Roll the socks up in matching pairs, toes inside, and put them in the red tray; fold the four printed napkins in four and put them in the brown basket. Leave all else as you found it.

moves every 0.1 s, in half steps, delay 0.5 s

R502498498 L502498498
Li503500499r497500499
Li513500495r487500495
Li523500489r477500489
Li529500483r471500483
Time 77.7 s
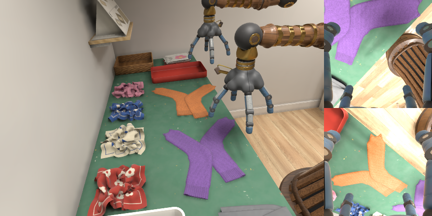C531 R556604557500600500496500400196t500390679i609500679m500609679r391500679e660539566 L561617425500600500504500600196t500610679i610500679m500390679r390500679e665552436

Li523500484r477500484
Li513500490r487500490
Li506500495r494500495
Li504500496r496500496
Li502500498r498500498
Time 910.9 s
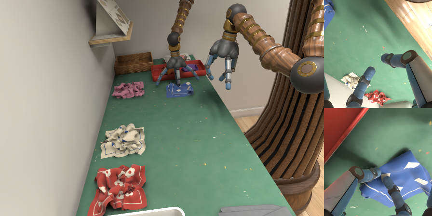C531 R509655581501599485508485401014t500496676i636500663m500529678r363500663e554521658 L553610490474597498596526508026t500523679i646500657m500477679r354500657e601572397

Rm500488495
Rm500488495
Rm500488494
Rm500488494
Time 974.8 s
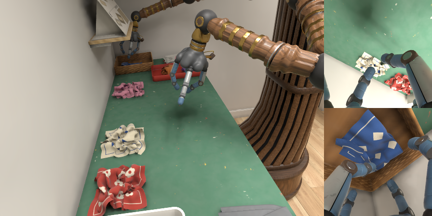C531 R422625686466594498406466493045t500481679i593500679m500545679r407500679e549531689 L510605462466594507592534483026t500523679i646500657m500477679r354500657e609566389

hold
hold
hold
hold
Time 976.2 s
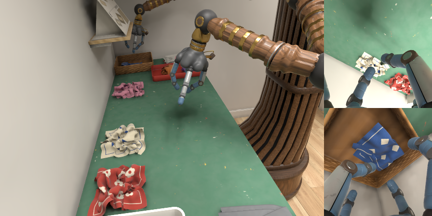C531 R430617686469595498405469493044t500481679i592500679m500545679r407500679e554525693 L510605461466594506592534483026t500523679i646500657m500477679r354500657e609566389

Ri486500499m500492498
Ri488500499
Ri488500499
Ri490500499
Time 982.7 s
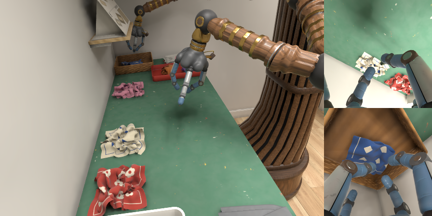C531 R430620686469595498405469492025t500481679i543500679m500525679r408500679e554526693 L510605461466594507592534483026t500523679i646500657m500477679r354500657e608566389

hold
Rt500511497i491500500m500493500r517500501
Rm500493499r515500501
Rt500502499m500492499r514500501
Rm500491498r513500501
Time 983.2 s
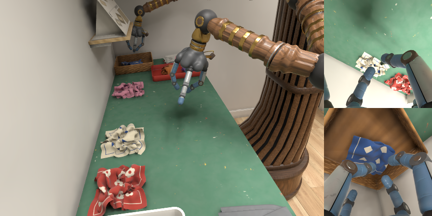C531 R430620686470595498405470492024t500481679i542500679m500525679r409500679e554526693 L510605461466594506592534483026t500523679i646500657m500477679r354500657e608566389

Rm500491497r513500500
Rt500502499m500493497r513500500
Rt500504497r513500499
Rr513500499
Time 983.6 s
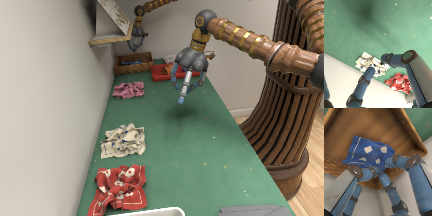C531 R430620686470595498405470492002t500494676i533500679m500516679r431500681e554527693 L510605461466594506592534483026t500523679i646500657m500477679r354500657e608566389

Rt500503498r513500499
Rt500500501r512500498
R502502500500498500500t500500501r511500498
R492528504504490498500
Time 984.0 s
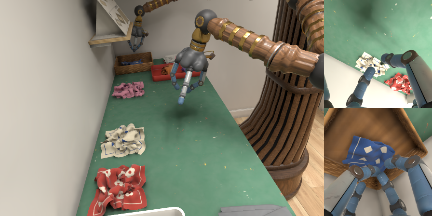C531 R430620686470595498405470492000t500494677i533500679m500510678r447500682e554527693 L510605461466594506592534483026t500523679i646500657m500477679r354500657e608566389

R483556511508480496500t500501499
R479572511508474494500
R479572513508474494500e448562435
R481568511510476493500
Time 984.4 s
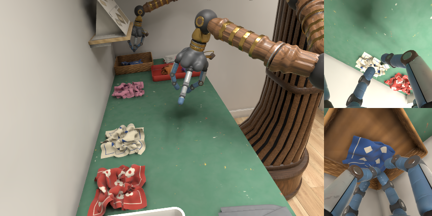C531 R430620686470595498405470492000t500494677i533500679m500510678r462500680e553527693 L510605461466594506592534483026t500523679i646500657m500477679r354500657e608566389

R481560511510478495500
R490542507506484498500
hold
hold
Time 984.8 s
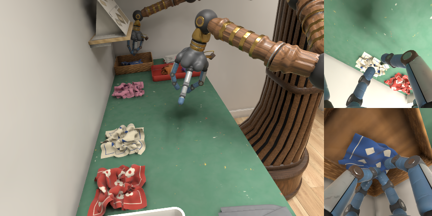C531 R426633688474597497406474476000t500494677i532500679m500510679r467500679e545539683 L510605461467594506592534483026t500523679i646500657m500477679r354500657e608566389

R504496500
hold
R504502500
R506512502496500498500
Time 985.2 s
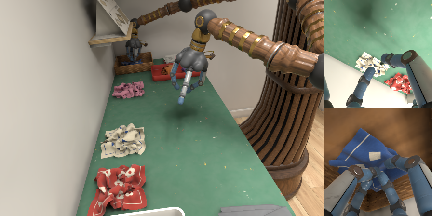C531 R423644690478598497410479462000t500494676i532500679m500510679r467500679e538548672 L510605461467594506592534483026t500523679i646500657m500477679r354500657e608566389

R508522503492500498500
R508526502492502498500
R508522502494502498500
R508516498e467530418
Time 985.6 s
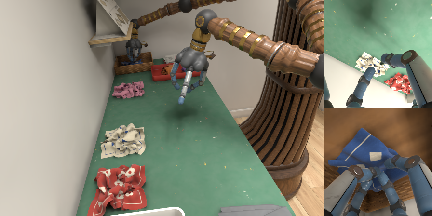C531 R423644691478597498410479462000t500494676i532500679m500510679r467500679e538548672 L510605461466594506592534483026t500523679i646500657m500477679r354500657e609566389

R510510497e476522437
R510506495
R508502498
R510504497
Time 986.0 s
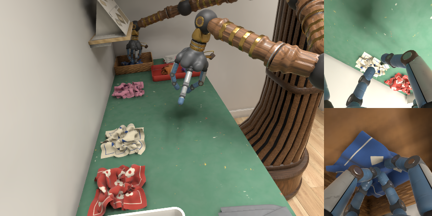C531 R423649692479598493409478464000t500494676i532500679m500510679r467500679e533554662 L510605461467594506592534483026t500523679i646500657m500477679r354500657e608566389

R510504497
R510502495e500506494
Re498506492
hold
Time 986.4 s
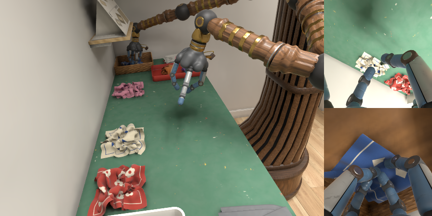C531 R424652691479598492409478464000t500494676i532500679m500510679r467500679e530557654 L510605461467594507592534483026t500523679i646500657m500477679r354500657e609566389

R508500498
hold
hold
hold
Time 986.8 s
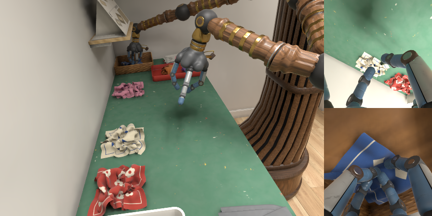C531 R424653692479598492409478464000t500494676i532501679m500510679r467500679e530558653 L510605461466594506592534483026t500523679i646500657m500477679r354500657e609566389

R505500490500504500500e517494541
R507500482500510500500
R511500477498512500500
R512500473498512500500
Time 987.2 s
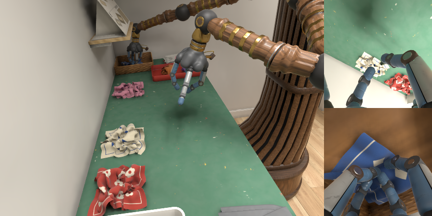C531 R424653691479598492409478464000t500494676i531500678m500510679r467500679e530558654 L510605461466594507592534483026t500523679i646500657m500477679r354500657e609566389

R512500467498514500500
R512500467498516500500
R510500467498516500500
R508500469500514500500
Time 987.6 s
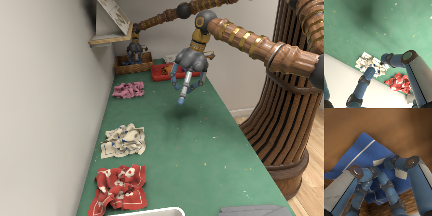C531 R424653689479598494408478469000t500494676i531500678m500510679r467500679e536555666 L510605461466594507592534483026t500523679i646500657m500477679r354500657e608566389

R508500467500514500500e498488500
R508502467498516500500
R508502471498514500500
R507500484
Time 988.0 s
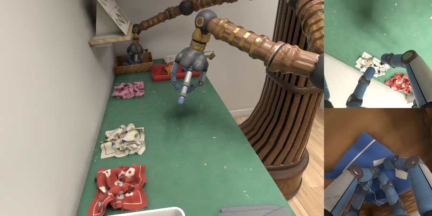C531 R425653683479598496405478479000t500494676i531500678m500510679r467501679e540552674 L510605461466594507592534483026t500523679i646500657m500477679r354500657e608566389

hold
hold
R502488498
R502474498500502500500
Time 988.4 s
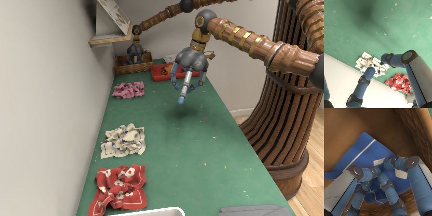C531 R427653677478598498403478490000t500494676i530500678m500510679r467501679e541548676 L510605461466594507592534483026t500523679i646500657m500477679r354500657e608566389

R502466498
R504466500
R509472509
R515478519
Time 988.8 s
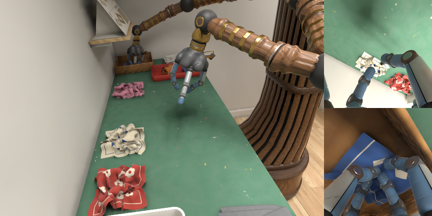C531 R427653676478598499403478492000t500494676i531500678m500510679r467501679e541547677 L510605461466594506592534483026t500523679i646500657m500477679r354500657e608566389

R517482521e509488511
R515482519e509488509
R511486511e500496502
hold
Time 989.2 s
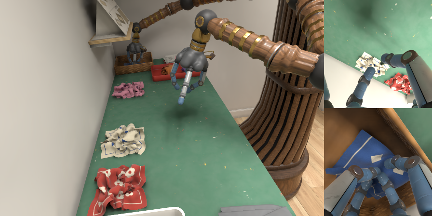C531 R427647676478598499403478493000t500494676i532500679m500510679r467500679e542543679 L510605461466594506592534483026t500523679i646500657m500477679r354500657e609566389

hold
hold
hold
R512510501500500498500
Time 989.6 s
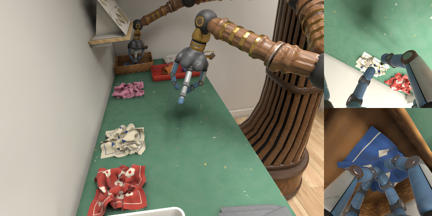C531 R430643680478597499403478493000t500494676i532500679m500510679r467500679e545540683 L510605461466594506592534483026t500523679i646500657m500477679r354500657e609566389

R520522501500500494500
R522526503500500494500
R518524503500500494500
R512520503
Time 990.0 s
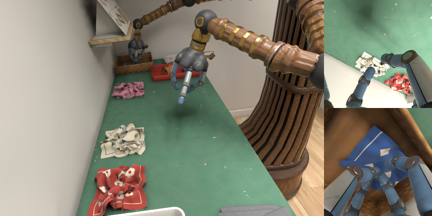C531 R430643680478598499403478493000t500494676i532500679m500510679r467500679e545540683 L510605461467594506592534483026t500523679i646500657m500477679r354500657e608566389

R506514500
R504510498498500500500
R502510498
R502512500498500500500
